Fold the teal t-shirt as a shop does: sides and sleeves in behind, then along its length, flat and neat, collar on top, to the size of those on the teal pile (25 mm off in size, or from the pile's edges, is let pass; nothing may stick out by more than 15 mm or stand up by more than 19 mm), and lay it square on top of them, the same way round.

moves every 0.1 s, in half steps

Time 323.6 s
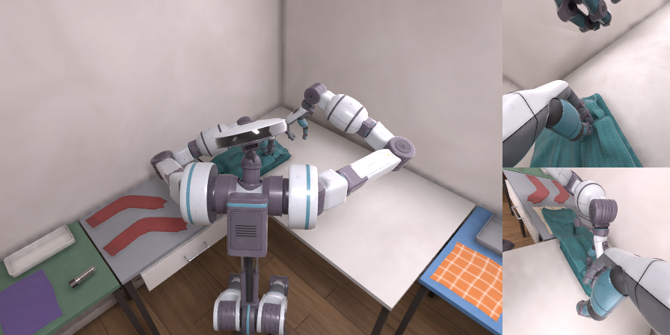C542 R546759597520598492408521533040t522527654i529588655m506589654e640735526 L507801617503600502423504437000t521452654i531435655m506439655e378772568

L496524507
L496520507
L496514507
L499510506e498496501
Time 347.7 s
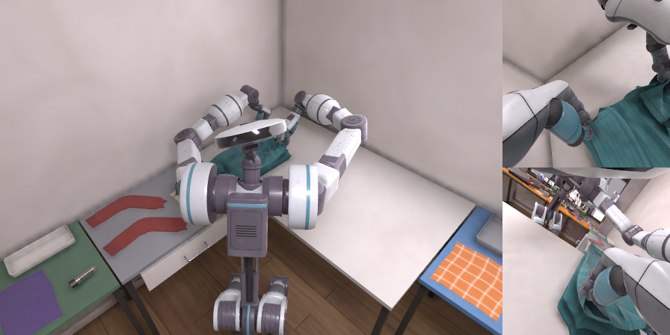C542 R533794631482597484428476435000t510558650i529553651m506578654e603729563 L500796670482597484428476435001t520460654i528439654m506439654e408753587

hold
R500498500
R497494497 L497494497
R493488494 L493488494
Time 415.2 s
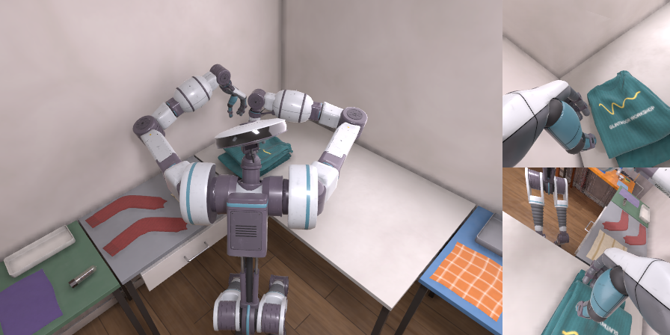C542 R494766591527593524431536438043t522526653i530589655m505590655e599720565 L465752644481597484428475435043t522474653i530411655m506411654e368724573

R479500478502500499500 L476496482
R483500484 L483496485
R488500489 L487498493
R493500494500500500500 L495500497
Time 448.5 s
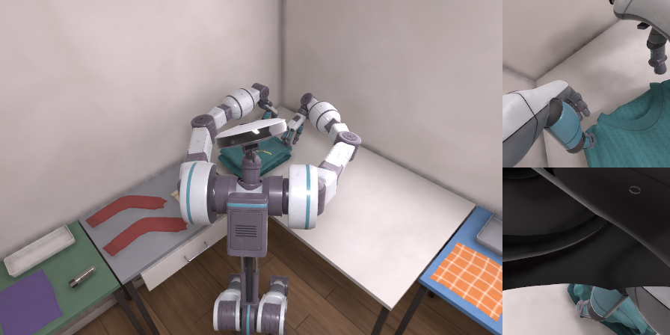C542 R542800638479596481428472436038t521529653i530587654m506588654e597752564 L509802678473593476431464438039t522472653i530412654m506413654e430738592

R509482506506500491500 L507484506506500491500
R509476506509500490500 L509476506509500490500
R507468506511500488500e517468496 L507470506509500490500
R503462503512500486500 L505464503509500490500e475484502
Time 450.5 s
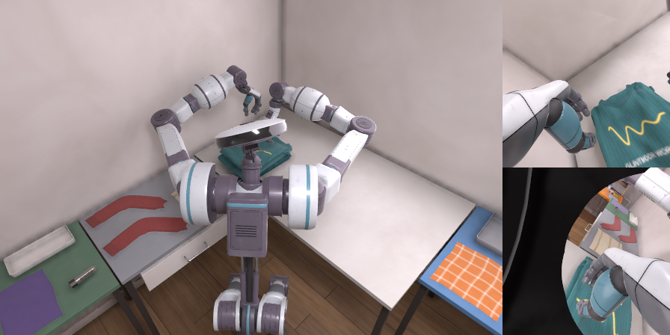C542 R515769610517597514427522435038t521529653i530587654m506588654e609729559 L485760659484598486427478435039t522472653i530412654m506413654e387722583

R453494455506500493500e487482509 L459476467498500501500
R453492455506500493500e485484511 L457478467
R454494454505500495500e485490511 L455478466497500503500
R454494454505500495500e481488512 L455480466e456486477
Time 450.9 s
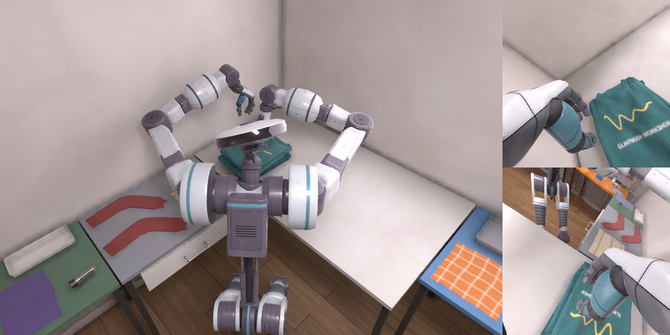C542 R505767601522596519429529436038t521529653i530587654m506588654e606726561 L476756652482597485428477435039t522472653i530412654m506413654e378721578

R453496455505500495500e478486515 L455482466e459486473
R453496455505500495500 L453484466498500501500
R457498458503500495500 L456488469496500501500
R462498464503500495500 L462490472
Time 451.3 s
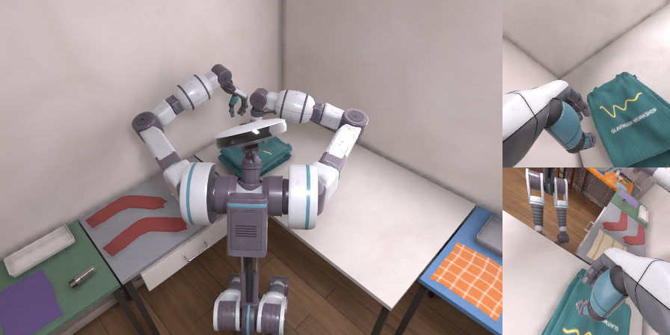C542 R496766592526594523430535437038t521529653i530587654m506588654e601723564 L467752645482597484428476435039t522472653i530412654m506413654e369719573

R470500472503500497500 L469494476498500501500
R475500475502500499500 L474496481
R482500481 L481496485
R487500486500500498500 L486496490
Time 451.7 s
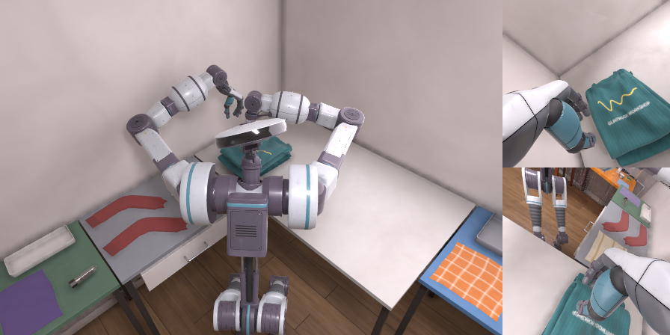C542 R491766587528593524431537438038t521529653i530587654m506588654e597722567 L461752641481597483428475435039t522472653i530412654m506413654e363719569

hold
L498500500
hold
R500500500
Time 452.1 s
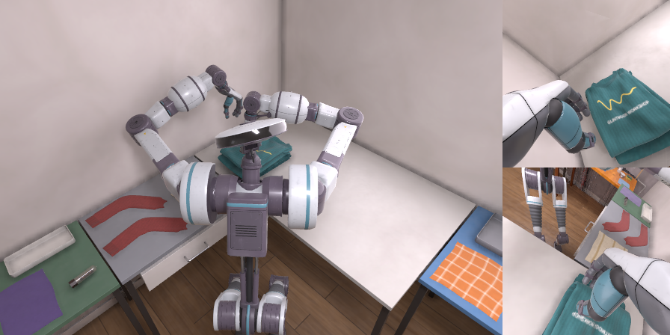C542 R491766587529593524431538438038t521529653i530587654m506588654e596722567 L461751641481597483428475436039t522472653i530412654m506413654e363719569

Rt500501500i500499500m500498500 Lt500498500i500501500m500501500
R496502499t500502500m500499500 L497502497m500500501
R495504497502500500500t500506499i500496499m500498499 L493506494500500498500t500494499i500503500m500501500
R493506496502500499500t500499500i500501500m500500501e498492501 L490510491503500497500t499500500i500499500m500499500
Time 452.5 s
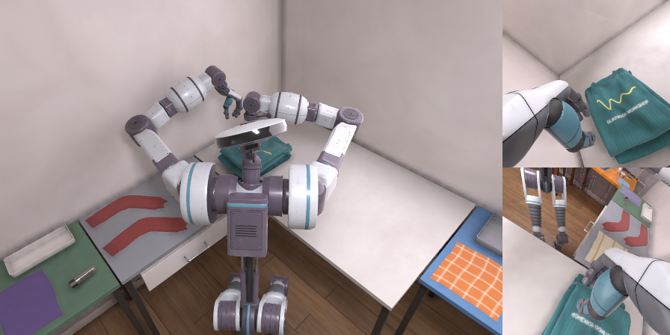C542 R490767587528593525431538438033t521532652i530585654m506586654e596722567 L460752640482597483428475435034t522468653i530414654m506413654e362720568

R491506494t500502500i500498500m500499500 L488514489505500495500t500501500i500501500m500501500
R487510493503500497500t500498501i500501501 L485518486506500493500
R485514492503500497500t500501500i500499500 L482522483506500491500i500501500
R483516492503500497500t500499500i500501500 L480524483509500490500e456514462
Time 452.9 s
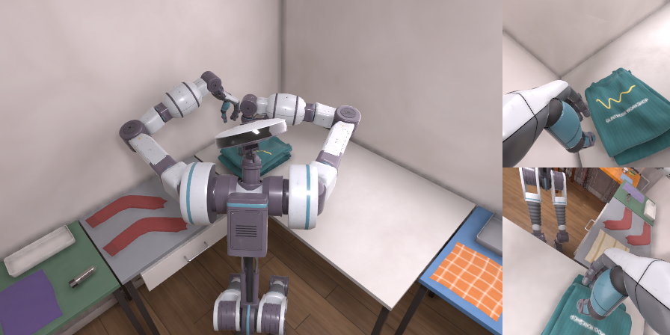C542 R487769585531591527432541439033t521531653i530585654m506585654e593721568 L457756637487598488427482434035t522470653i530415654m506414655e356723563

R482516491503500497500t500499500 L478528480509500490500
R482518489505498495500m500501500 L477528478509500488500
R483520492 L479530478511500488500
R483520492503500497500 L478530480512500486500
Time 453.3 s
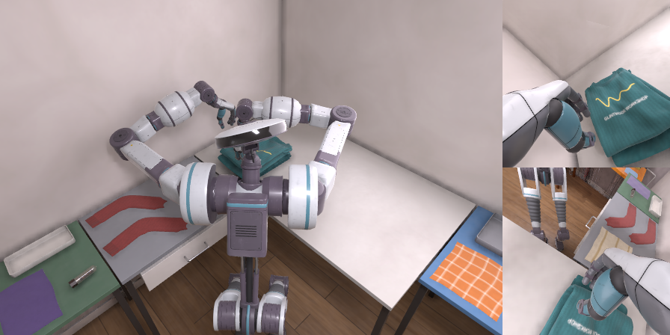C542 R484773584533590529434544440035t521530653i530586654m506586654e590721570 L453762633495600496426493434035t522470653i530415654m506414655e346727554

R483520492503500495500 L480530481512500486500
R485520494505500495500 L480530483512500486500
R485520494505500495500 L482530483512500486500
R487520495505500497500 L483532484512500486500
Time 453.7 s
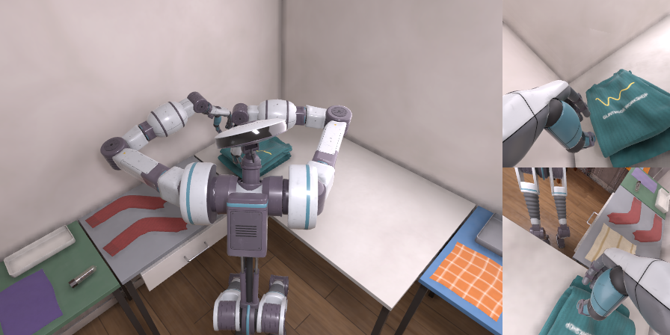C542 R481777582537587532435549441035t521530653i530586654m506586654e585722572 L449768630504600505426506433035t522470653i530415654m506414655e338732544

R487520495503500497500 L483532484510500486500
R489522495503500495500e480494507 L483532485512500486500
R488524497505500495500 L485532486512500486500
R486522497505500495500 L485532486512500484500
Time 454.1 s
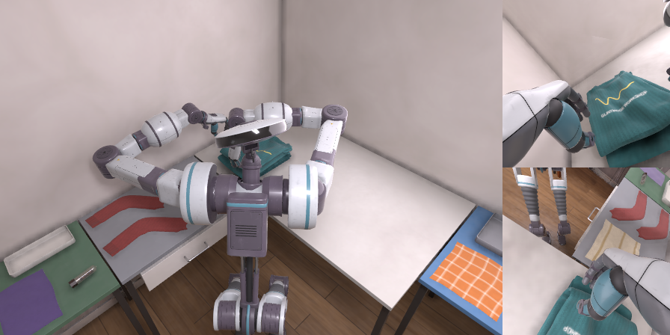C542 R478782582540585535437553443035t521530653i530586654m506586654e581722574 L446775627514598513427519434035t522470653i530415654m506414655e331735534

R489526495505500495500 L485534486515500483500
R490524498505500495500 L484532488515500483500
R490524498 L487532486515500483500
R494524499503500497500 L487532486515500483500
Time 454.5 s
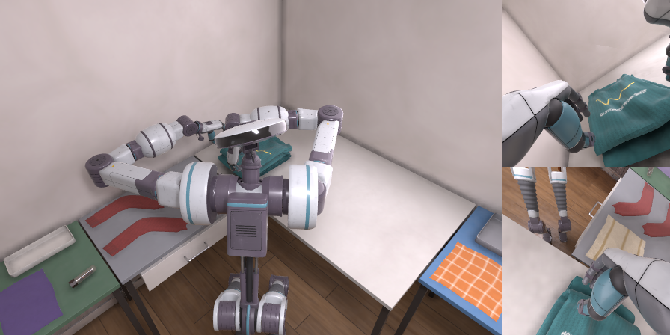C542 R476786581542583537438556445035t521530653i530586654m506586654e577723575 L444780625524595522430533437035t522470653i530415654m506414655e325738523

R498526500 L488534489516500483500
R500526502502498499500 L490534491515500483500
R501528502502498499500 L494536492514500485500
R505528505 L497538497512500486500
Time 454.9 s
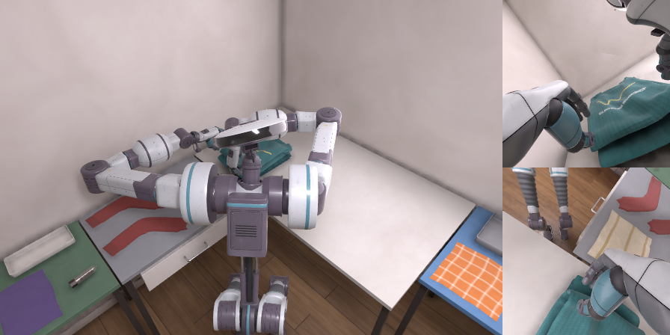C542 R476793582544581539440559446035t521530653i530586654m506586654e576726576 L443788623536587533435549442035t522470653i530415654m506414655e322739515

R507528506 L500540500512500486500
R506526508 L503542505511500488500
R506524508 L507542506509500490500
R508520508e502502499 L511538507506500493500
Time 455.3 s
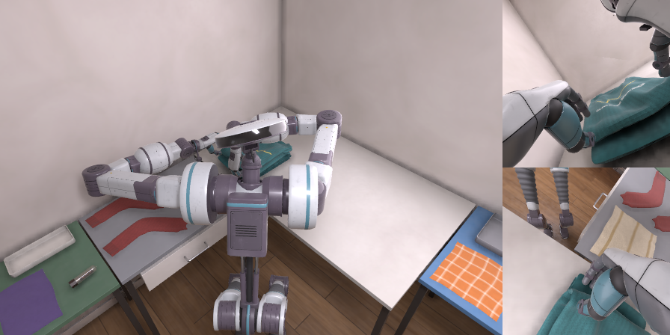C542 R478798583543581539440558445035t521530653i530586654m506586654e577729575 L444796624543582538439558445035t522470653i530415654m506414655e322743514

R510518509500500498500e509502498 L511534507503500497500
R511514507e507506498 L508526508
R507510506e509504498 L506520508
R505508505 L509514506
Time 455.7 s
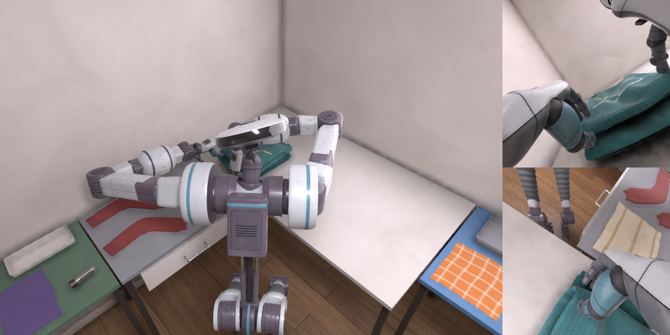C542 R479801585544581539440559446035t521530653i530586654m506586654e578730575 L446801625544581539440559446035t522470653i530415654m506414655e324748515

R503504503 L507512506
R501502502
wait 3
Lt499501501
hold
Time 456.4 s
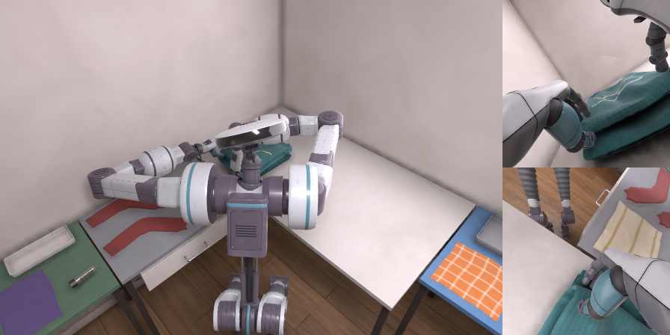C542 R480801585544581539440559446035t521530653i530586654m506586654e579730575 L447802626544581539440558446035t522469653i530415654m506414655e324750516

hold
Rm500499501
Rm500500501 Lt500499500i500499500m500501500
Rt500503500i500497500m500497500 Lt500495500i500503500m500504500
R502502500t500504500i500495500m500494499 L501502502t500494500i500504500m500505500
R502504500 L501504502t500494500i500504500m500505500
R502506500t500503500i500495500m500495500 L501504502t500495500i500504500m500505500
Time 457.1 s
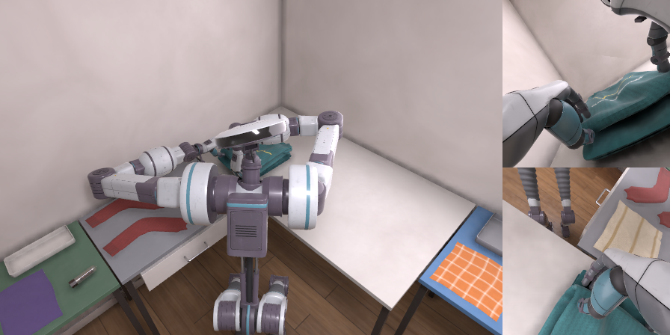C542 R480802585544581539440559446027t521534653i530582655m506581654e579730575 L447803626544581539440558446025t522463654i530418654m506419655e325751516

R501506502t500503500i500495500m500496500 L501504502t500495500i500504500m500505500
R501506502t500503500i500495500m500496500 L504504501t500495500i500504501m500505500
R501508502t500503500i500495500m500496500 L504504501t500495499i500504500m500506499
R502508500t500504500i500495500m500496500 L503504503t500494500i500506500m500506500
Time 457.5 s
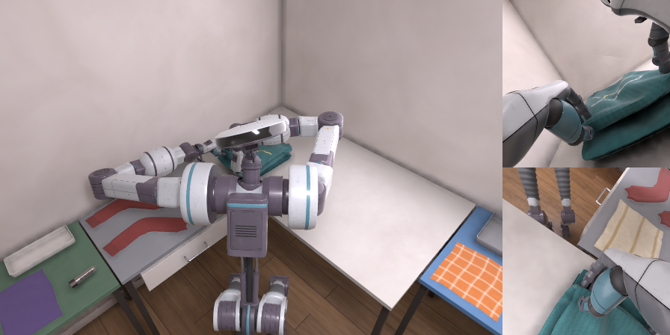C542 R480803585544581539440559446018t522537653i530576655m506575654e579731575 L447803626544581539440559446014t522458654i530423655m506425655e325752517

R504508501t500504500i500495500m500496501 L501504502i500507500m500505500
R503508503t500504500i500494500m500496501 L503504503t499495500m500505500
Rt500505500i500494500m500496501 L503504503t499493499i500508499m500506499
R501506502t500505500i500493499m500495500 L501504502t499495499i500509499m500506499
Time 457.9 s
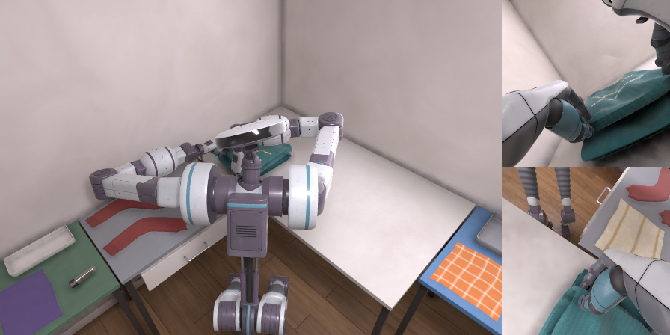C542 R480804586544581539440559446009t521540653i530570655m506568655e579732575 L448804627544581539440559446006t522455654i530428656m506430655e325752518

Rt500506500i500493499m500495500 Lt500498499i500509499m500507499
Rt500507500i500493500m500495500 L500502500i500503499m500507499
Rt501503499i500494499m500495500 Lm500508499
Rt501507498i500496499m500498499 Lt500493498i499508498m500503498
